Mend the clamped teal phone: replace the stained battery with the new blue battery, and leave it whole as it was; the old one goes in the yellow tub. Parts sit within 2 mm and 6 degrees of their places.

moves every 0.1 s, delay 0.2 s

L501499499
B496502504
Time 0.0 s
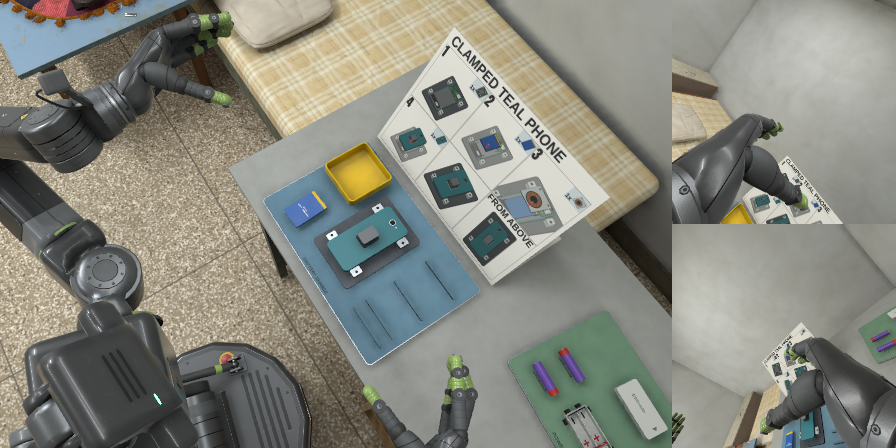C569 R528667262469499595595501531096t515488623i521606624m504606625r487607622l472604602e518733166 L465636361599510506505513401096t515512623i521394624m504394625r487393622l472396602e354675352

R501499499 B486508513
L497499500 B473515525
B461521536
B452525544
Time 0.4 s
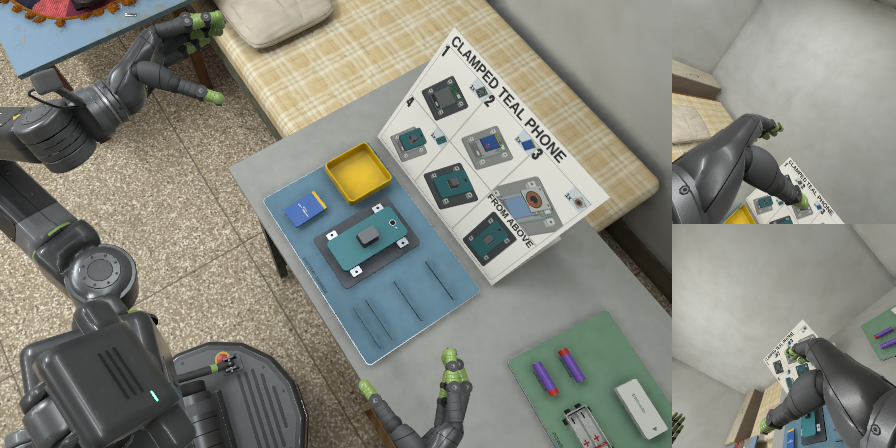C569 R525667265467499594594502533096t515488623i521606624m504606625r487607622l472604602e517733168 L460636362599511509507513401096t515512623i521394624m504394625r487393622l472396602e350675352

B450527546
B452526544
B460521537
B470516528
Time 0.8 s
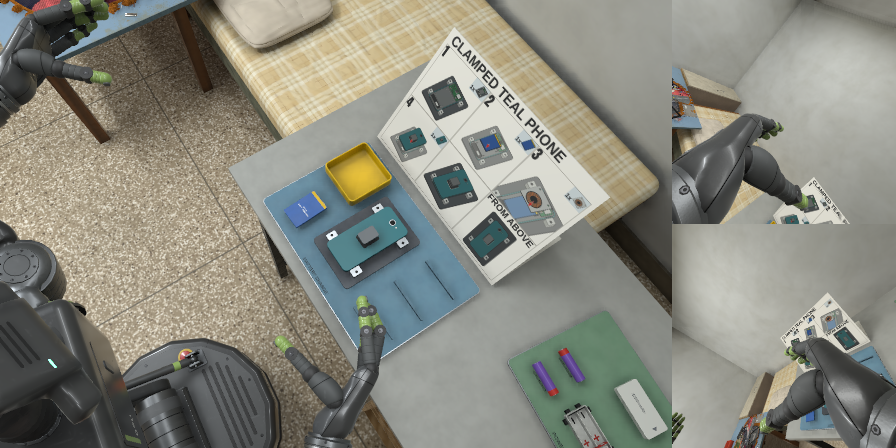C569 R495666281455499589589501545096t515488623i521606624m504606625r487607622l472604602e504733182 L417636369597510522520513403096t515512623i521394624m504394625r487393622l472396602e315675344

B483509516
hold
hold
R503501500
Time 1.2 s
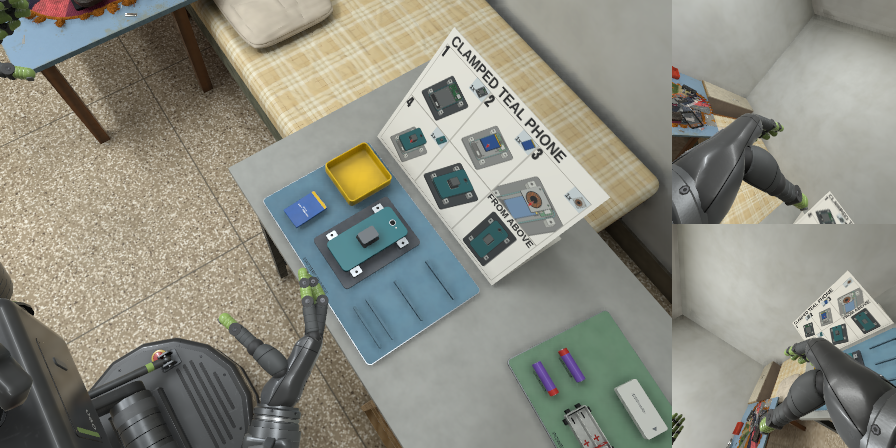C569 R480666288448499586586501552096t515488623i521606624m504606625r487607622l472604602e493734191 L396636370595510528527513405096t515512623i521394624m504394625r487393622l472396602e292675338

hold
hold
hold
hold
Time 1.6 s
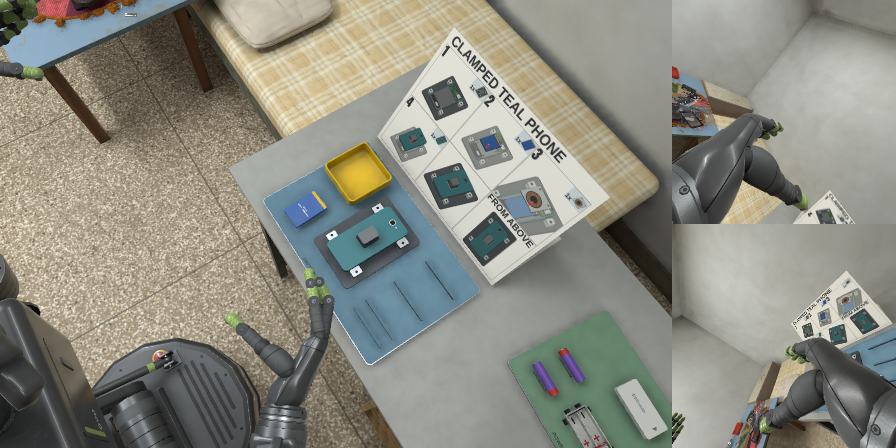C569 R481667288449499586586501551096t515488623i521606624m504606625r487607622l472604602e493733192 L398636370595511528527513405096t515512623i521394624m504394625r487393622l472396602e292675337

hold
hold
Li499500500m500507500r500502500
Li497500500m500533494r500520501l501508504
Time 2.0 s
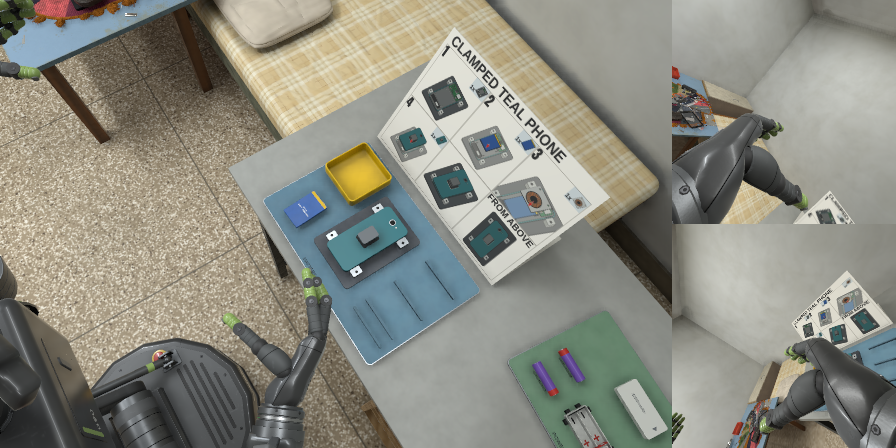C569 R481667288449499586586501551096t515488623i521606624m504606625r487607622l472604602e493733192 L398636370595510528527513405096t515512623i521394624m504394625r487393622l472396602e292675337

Li495500500m501556473r501552487l503537506
Li495500500m502552457r502563458l507561486
Lm502529460r502543447l507555457
Lr502515460l504527453
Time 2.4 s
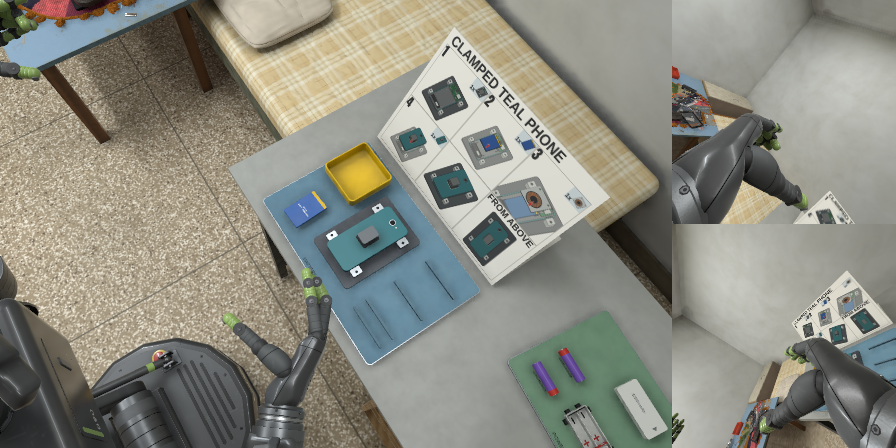C569 R481667288449499586586501551096t515488623i521606624m504606625r487607622l472604602e493733192 L398636370595510528527513405080t515512623i517395624m505439610r488431617l473419609e292675337

Lm501502491r501502486l501504471
Lm500500494r500500498l500500493
Lm500500496r500500497l500500497
Lr500500498l500500498
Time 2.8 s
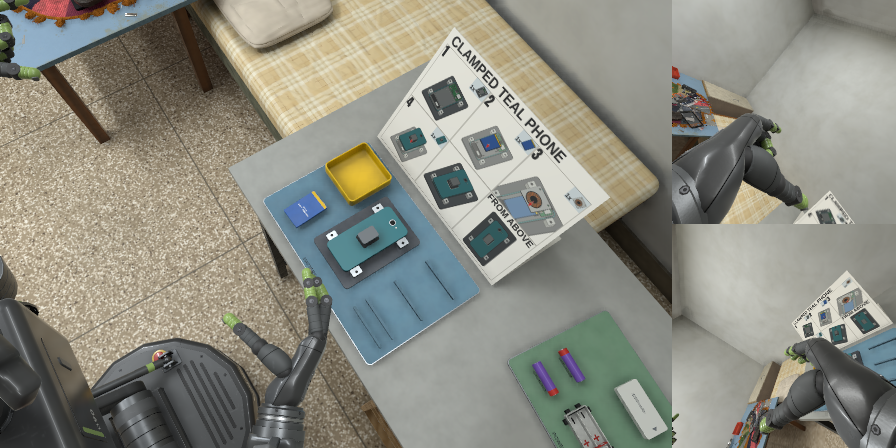C569 R481667288449499586586501551096t515488623i521606624m504606625r487607622l472604602e493733192 L398636370595510528527513405072t515512623i515395624m506457578r490460570l479461562e292675337

Lr500500498
Ri499500500m500492500r500498500 Lr500500498
Ri497500500m500470494r500475500l501490505
Ri495500500m501447474r501445484l504460505
Ri495500500m502448453r502440459l507438484
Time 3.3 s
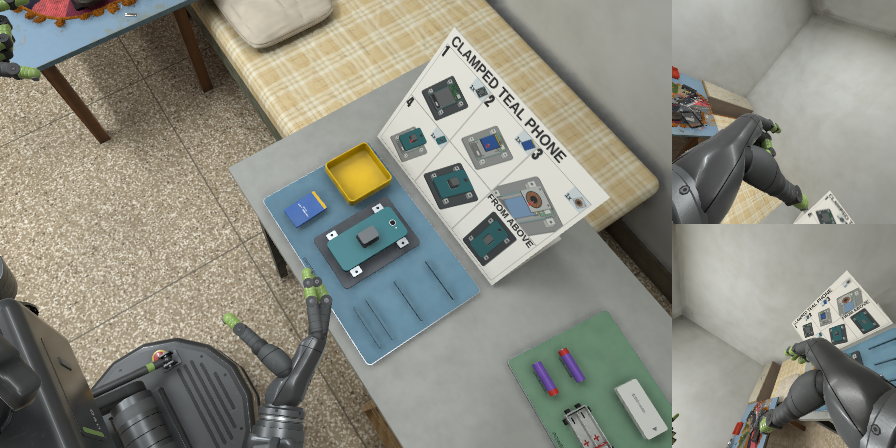C569 R481667288449499586586501551096t515488623i521606624m504605625r487606622l472604602e493733192 L398636370595510528527513405072t515512623i515395624m506456574r490460567l479461560e292675337

Rm502469457r503461446l506447457
Rm501490474r502486464l503474456
Rl500497472
Rr500500498l500500493
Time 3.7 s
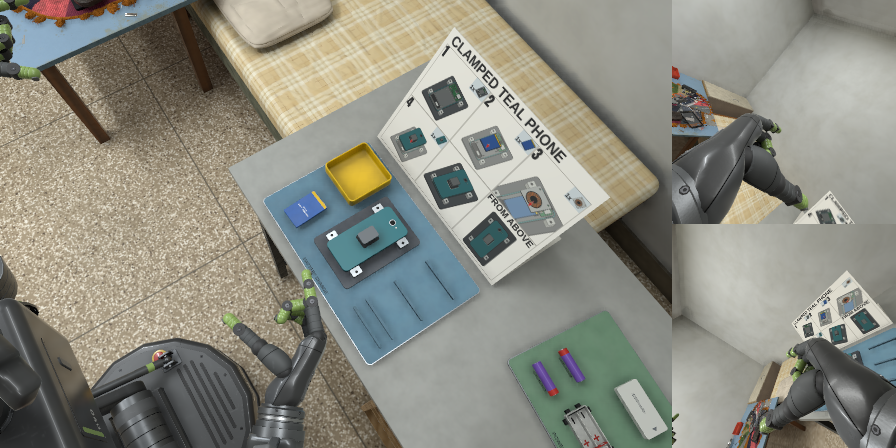C569 R481667288449499586586501551072t515488623i516605624m506545583r489541584l478542589e493733192 L398636370595510528527513405072t515512623i515395624m506456574r490460566l479461560e292675337

Rr500501496l500501496
hold
Rr500500498l501500498
Rr500500499l501500499
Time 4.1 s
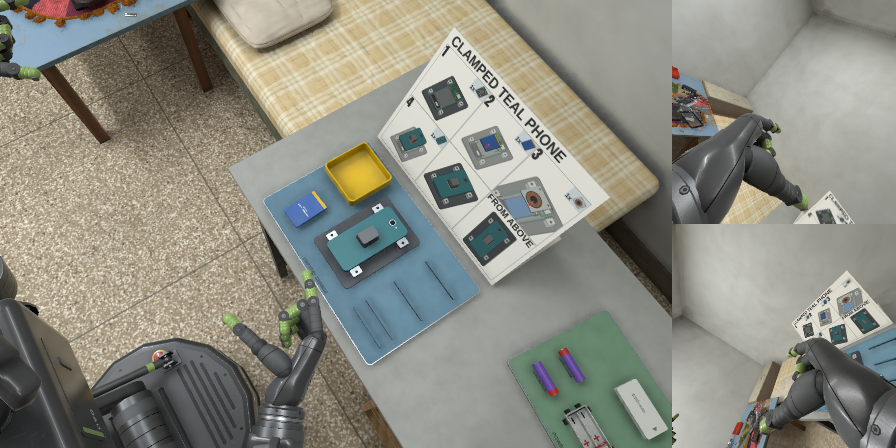C569 R481667288449499586586501551072t515488623i515605624m506544575r490540569l478538562e493733192 L398636370595510528527513405072t515512623i515395624m506456574r490460566l479461560e292675337

hold
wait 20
R503504503498503500500t500505502i500489502 L510505503500500501500t500495502i500511502
R506508507496507501500t500511502i500483502 L520512507499501502500t500489502i500517502
R509514512493511502500t500511501i500484501 L532520512499501503500t500489501i500516501
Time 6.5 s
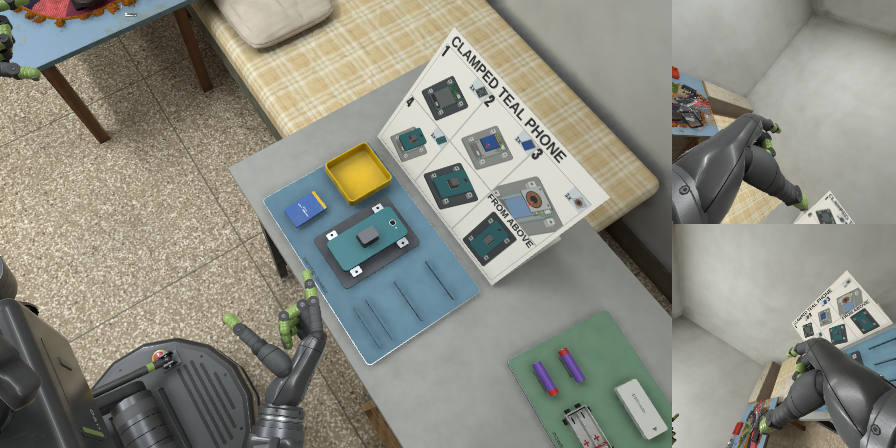C569 R481667288449499586586501551072t515488623i515605624m506544575r490541566l479539560e493733192 L398636370595510528527513405072t515512623i515395624m506456574r490460566l479461560e292675337

R511517515492514502500t500512500i500489500 L540524515499501504500t500488500i500511500
R512519516491515502500t500510500i500489500 L544527516499501504500t500490500i500511500
R512519516490515502500t500511500i500488500 L543527516499502504500t500489500i500505500e537500540
R511517515491514502500t500512500i500489500 L539526514499502504500t500489500i500504500e536505536
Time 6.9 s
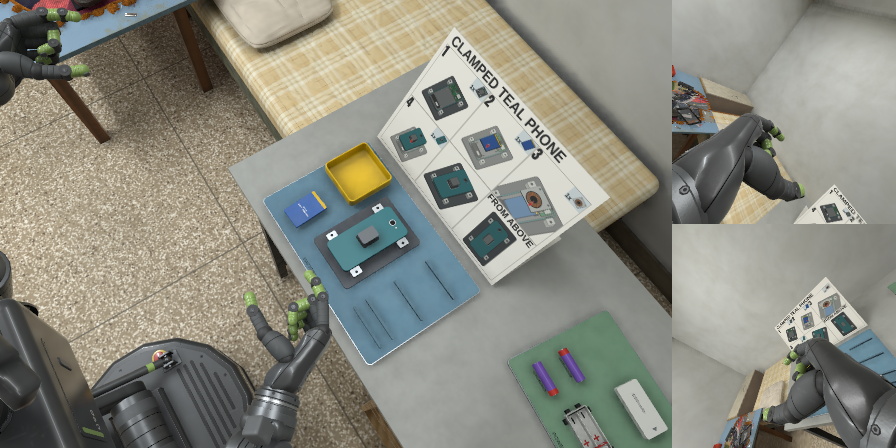C569 R485674294464507593593508535048t515502625i515586625m506544575r490541566l479539560e495732195 L412645376595516527525513404048t515498625i515414625m506456574r490460566l479461560e300671347

R510515513492513502500t500510500i500495500 L534524512499501504500t500496500i500504500
R509516513492513502500t500510500i500496500 L533525511498501505500t500501500i500502500
R510517514491514502500t500501500i500495500 L535529509498502506500t500498500
R511519516490515502500t501513498i502482496m500500498r500500498l500500498 L537535506498503508500t500489499i501511499m500500499r500500499l500500499
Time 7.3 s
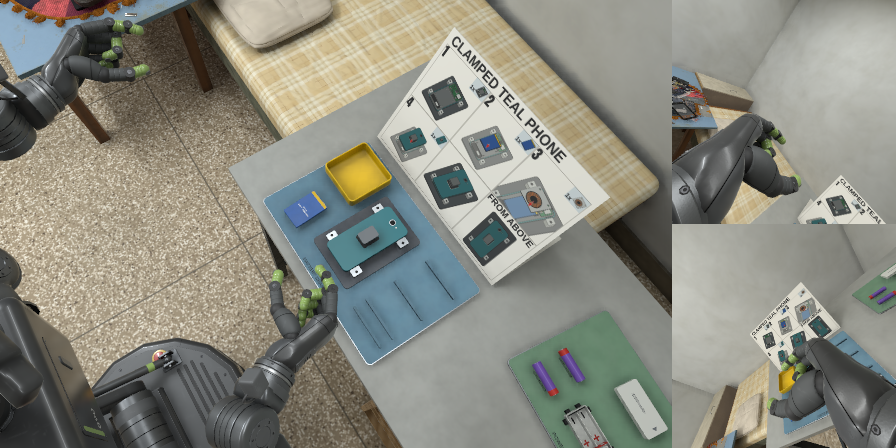C569 R491682301483519597598514514030t515515625i515575626m506543575r490541566l479539560e497730204 L428657382594522525522513403035t515488625i515421626m506456574r490460566l479461560e314670361

R511520518490516502500t500502500i500499500m501500500r500499500l499500500e504487527 L537540504498503509500t500500499i500500499m500500499r500499500l501500500e534482512
R511520518490516502500t500508499i500495499m500500499r500500499l500501500e507478522 L534542502497504510500t500498500i500501500m499500500e535497518
R511519518490515502500t499498501i498509502m500500501r500500501l500500501e509471519 L530545501496504511500t499503500i499494500m500500501r500500501e533500516
R511518517490515502500e507470520 L526544498497504512500e532498513
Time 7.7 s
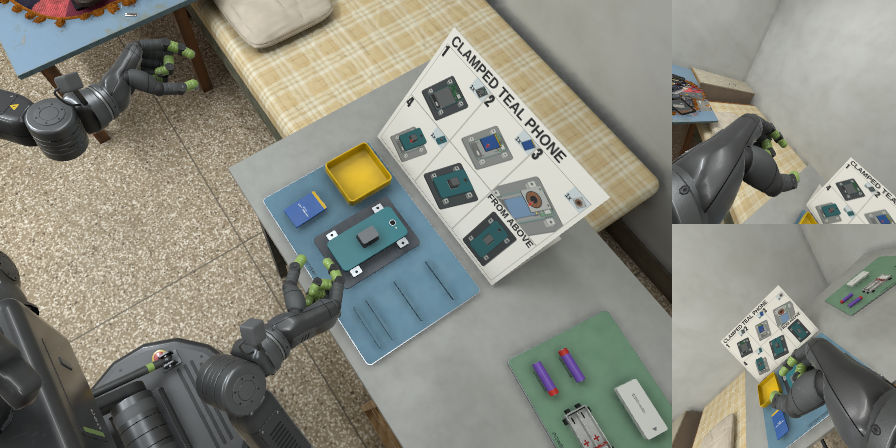C569 R496691308504533594598517490017t516523624i516566625m506543574r490540565l478539559e498726215 L444673385592534520517512402028t515484624i516425625m506456574r490460566l479461559e326659364

R511519516490516502500e505470523 L525546494497504513500e533496510
R512519517490516502500t500499500i500502500e502470525 L524546494497505513500e535498510
R512519518490515503500e500471526 L523547494496505513500e536499508
R511518518490515503500e497471528 L523546494496504513500e537504508
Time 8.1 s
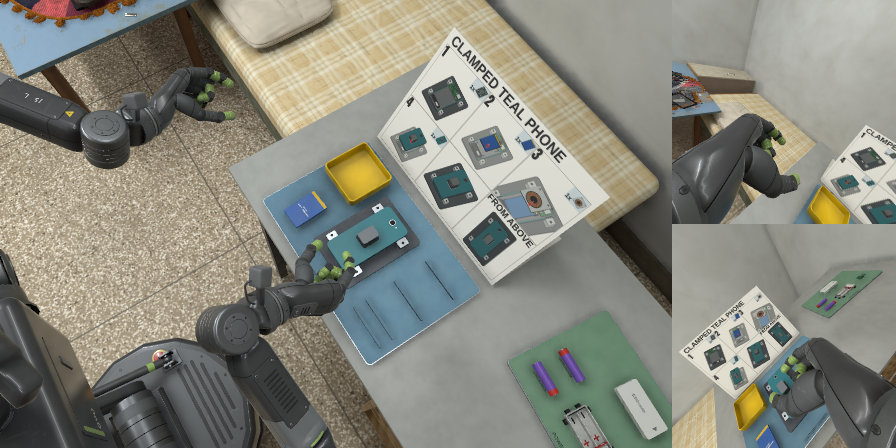C569 R502700316524546585592517465021t515521625i515572626m506543574r490540566l479539560e501713224 L455694384585551513509509401032t515486624i515421625m506456575r490460566l479461560e341658370

R511520518490516502500e494473530 L524547494496504513500e540504507
R512520519490516502500e490475532 L524545495497504513500e541502504
R512520519490515502500e487477533 L522543495497504512500e538508504
R513522519490515502500e484479534 L519538495497504510500e532512504
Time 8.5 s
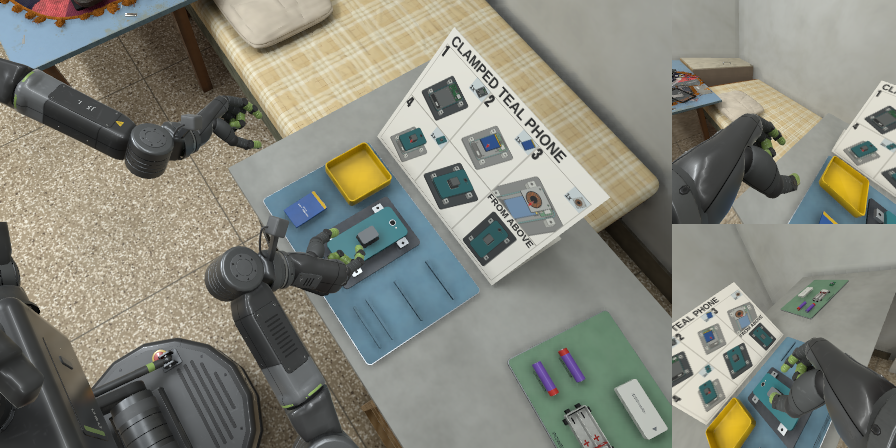C569 R508709324540559570581513443022t515521625i515572626m506543574r490540566l479539560e500701236 L465715382575566504502504400032t515486624i515421625m506456575r490460566l479461560e357659374

R513523520491515502500e479482537 L514528496497503508500
R514525521491515503500e474486539 L508515497
R514529521491514503500e469493541 L503505497500500502500
R513528517493511502500e470504536
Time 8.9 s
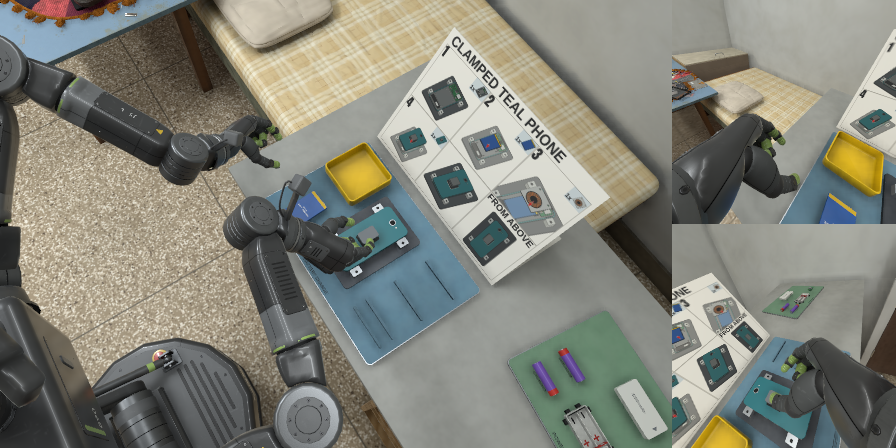C569 R514720332552569551566506425022t515521625i515572626m506543574r490540566l479539560e493692250 L472730381565576498497500400032t515486624i515421625m506456575r490460566l479461560e371662375

R509522512496506500500
R505515505499502500500
R502507501
hold
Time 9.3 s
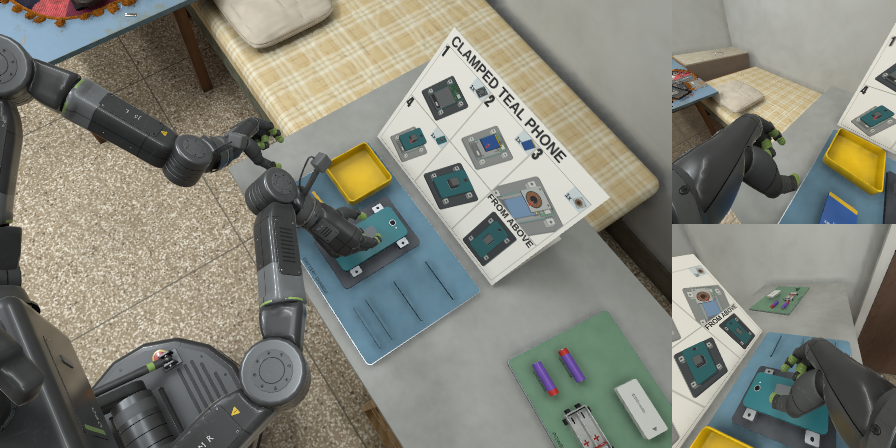C569 R519731339557574537554500416022t515521625i515572626m506543574r490540566l479539560e481692265 L473731381564577498497500400032t515486624i515421625m506456575r490460566l479461560e373662375

R499499498500500500500
hold
hold
R500499499
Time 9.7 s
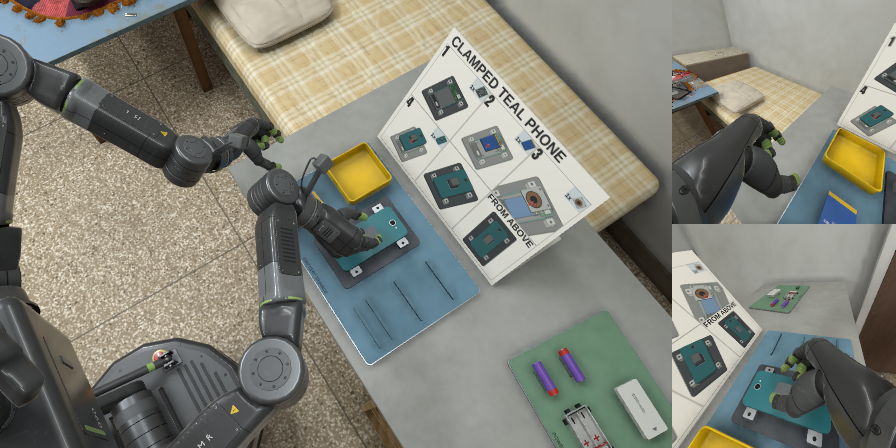C569 R520732339557574537554500416022t515521625i515572626m506543574r490540566l479539560e480694265 L473731381564577498497500400032t515486624i515421625m506456575r490460566l479461560e373662375

hold
L499498498
L499497498
hold
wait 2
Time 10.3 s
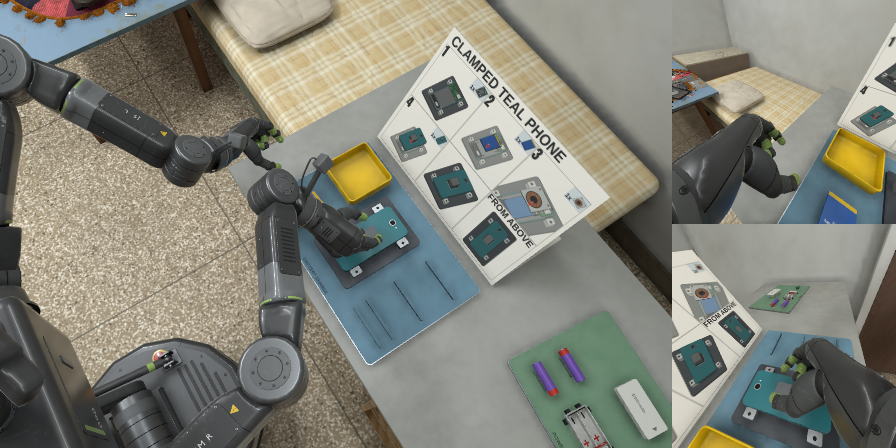C569 R520733339557574537554500416022t515521625i515572626m506543574r490540566l479539560e480694265 L472731380564577498497500400032t515486624i515421625m506456575r490460566l479461560e373661375

hold
L498498501
L495496505
L491494511501499500500
L486492516502499501500
L482490519502498501500e480497500
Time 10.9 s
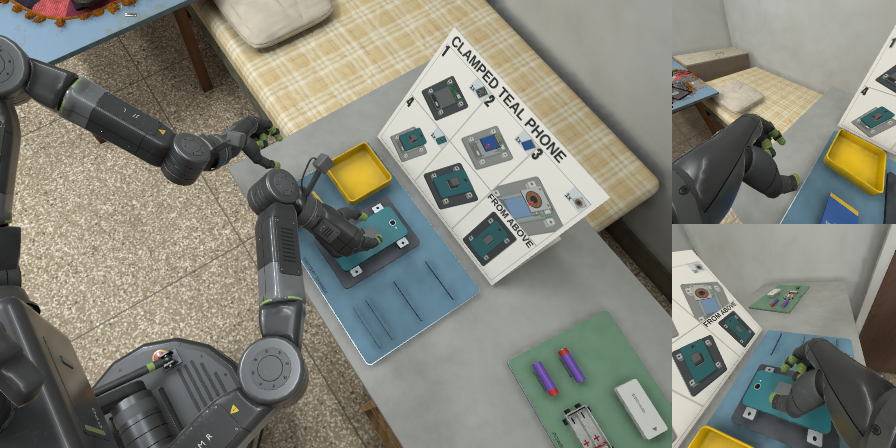C569 R520733339557574537554500416022t515521625i515572626m506543574r490540566l479539560e480694265 L472730382564577498497500400032t515486624i515421625m506456575r490460566l479461560e371661375

L479490522502498501500e478496499
L476489525502498501500e473498499
L472489526501498501500e469500498
L468490526500497501500e466504498
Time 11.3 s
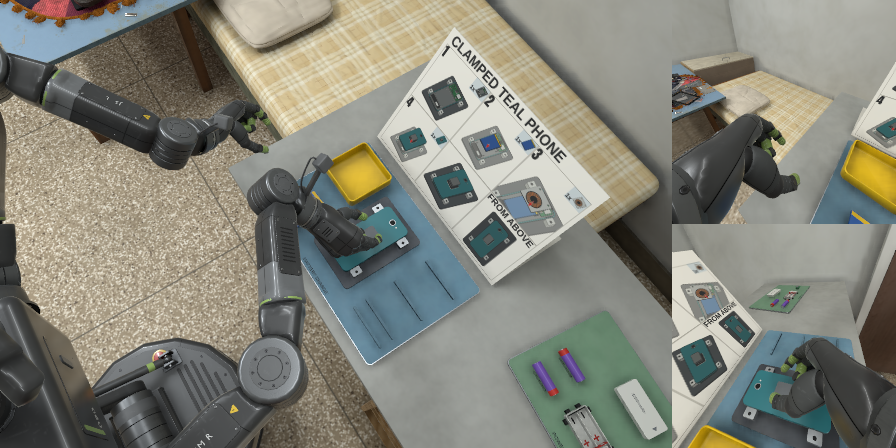C569 R520732339557574537554500416022t515521625i515572626m506543574r490540566l479539560e480693265 L465727390563578501499502400032t515486624i515421625m506456575r490460566l479461560e363660375

L466492525e463507497
L466495523499499500500e462512497
L467499519497500499500e463516496
L470502514496501498500e464521496
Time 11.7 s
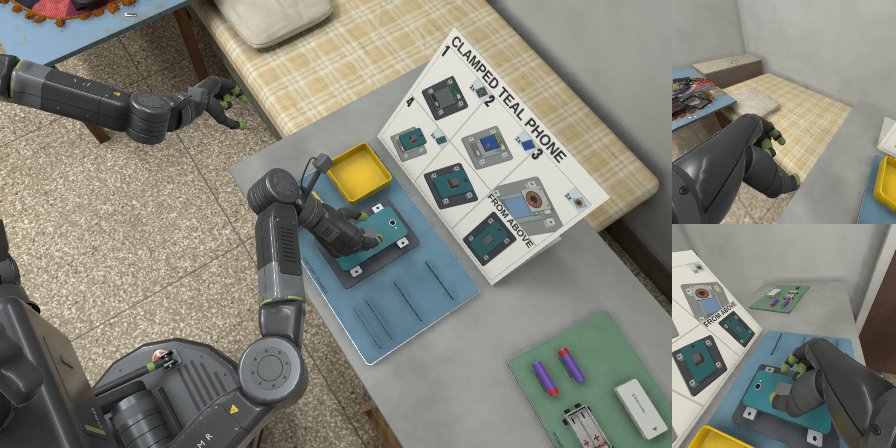C569 R520732339557574537554500416022t515521625i515572626m506543574r490540566l479539560e480694265 L451724402562578504502503400032t515486624i515421625m506456575r490460566l479461560e348662374

L473506509496502497500e467528496
L478508504496503496500e469531495
L484511501496503496500e474536496
L488512501496501496500e482539497
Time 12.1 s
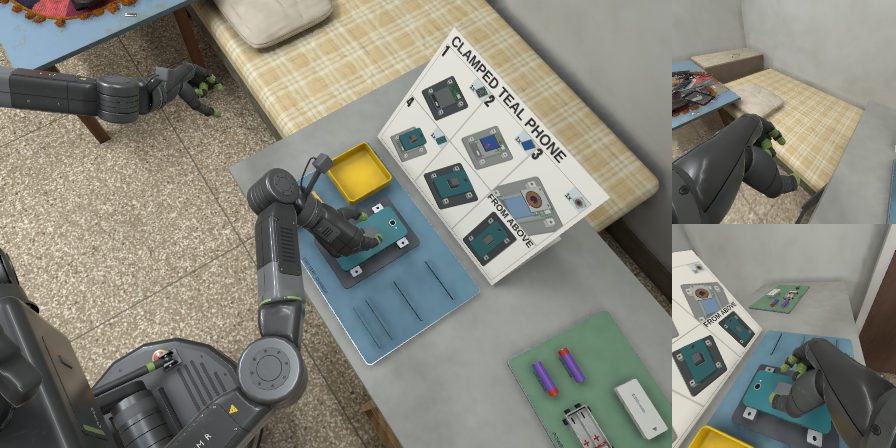C569 R520732339557574537554500416022t515521625i515572626m506543574r490540566l479539560e480693265 L439725409564576499501497400032t515486624i515421625m506456575r490460566l479461560e332671372

L490513502496498497500e488539497
L493513502497495498500e494540499
Re499501501 L497513500497493500500e501540500
L504513496497494501500e507539502
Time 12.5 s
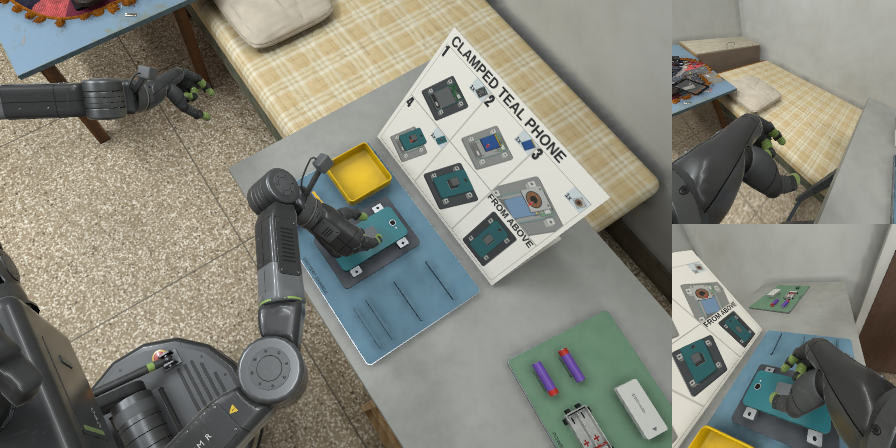C569 R520732339557574537554500416022t515521625i515572626m506543574r490540566l479539560e480694265 L433730409569572493499491400032t515486624i515421625m506456575r490460566l479461560e323687371

L512510492498496500500e514538503
L518509488498497501500e520536504
L523505484498499501500e526532505
L528500481e530527506
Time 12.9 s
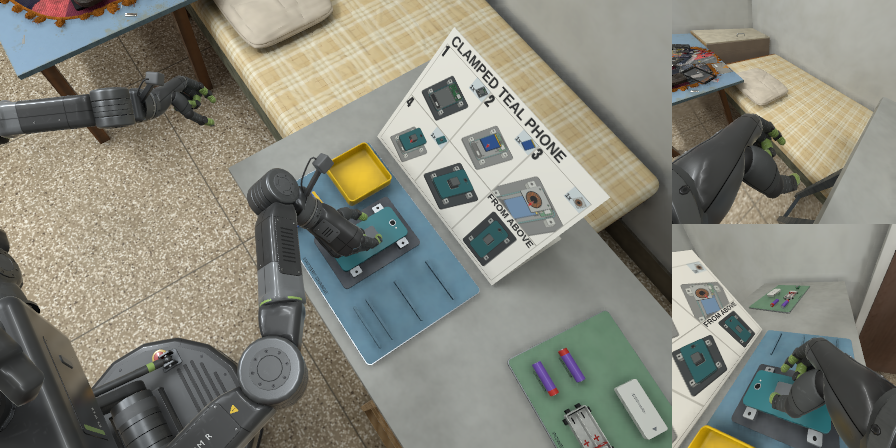C569 R520733339557574537554500416022t515521625i515572626m506543574r490540566l479539560e480694265 L434736409569572495507487401032t514486624i515421625m506456575r490460566l479461560e325703371

L530497479500502501500e532522506
L532492478501503501500e535517506
L531489477502503501500e535512505
L531486476503503501500e536508505
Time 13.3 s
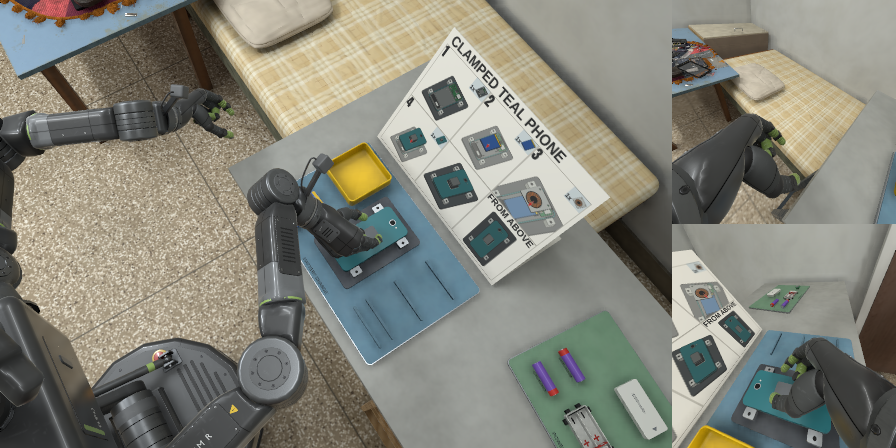C569 R520733339557574537554500416022t515521625i515572626m506543574r490540566l479539560e480694265 L446738402568573494507485401032t515486624i515421625m506456575r490460566l479461560e338715374

L529484476504503501500e535504505
L526484477504504501500e532501504
L523483478504504501500e530498503
L520482480504503501500e527496502
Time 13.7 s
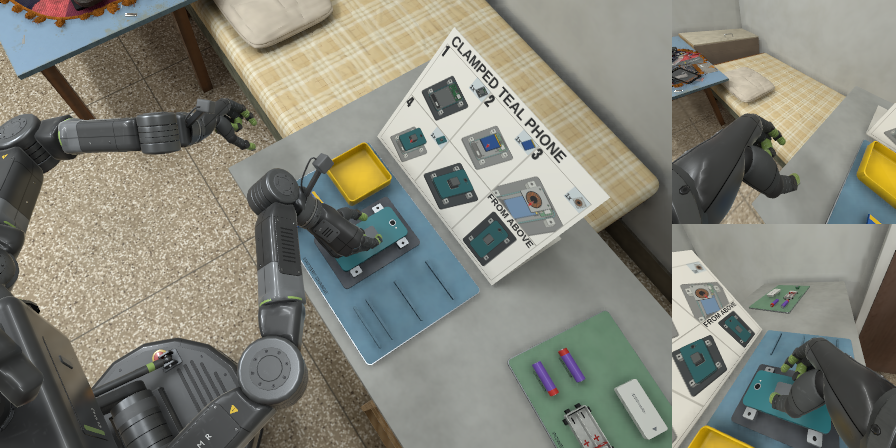C569 R520733339557574537554500416022t515521625i515572626m506543574r490540566l479539560e480694265 L459733392566575494503489401032t514486624i515421625m506456575r490460566l479461560e353719376

L517483482505502501500e524495501
L514485484504502501500e520495501
L512488487503502500500e516496501
L509490490503502500500e512497500
